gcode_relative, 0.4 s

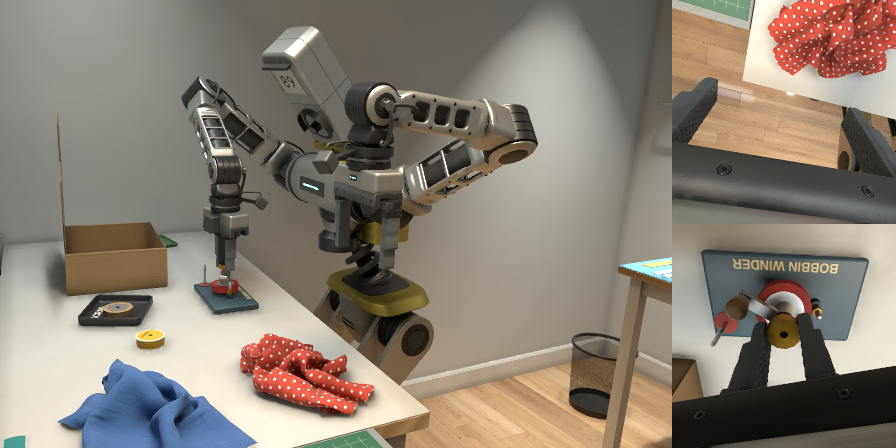R 313 -14 86, 0 0 -100, -23 97 0, 25. L 280 485 249, 0 0 -100, 0 -100 0, 110. Base. Camera 736 1173 477, -50 -84 -23, -86 50 5

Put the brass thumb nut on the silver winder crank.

T1 G91 G1 X0.1 Y0.0 Z-0.3 A0.0 B0.0 C-49.1 S0.2
